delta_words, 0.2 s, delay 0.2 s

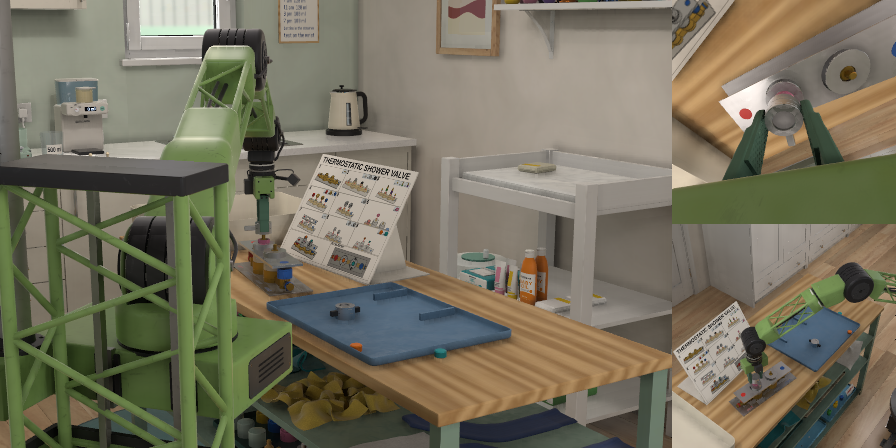R -184 512 2433, 0 100 0, 19 0 -98, 41. Base. Camera 628, 0 20 98, 100 0 0

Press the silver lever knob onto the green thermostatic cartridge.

R down 3 near 1 ccw 7 close 10 B500500500
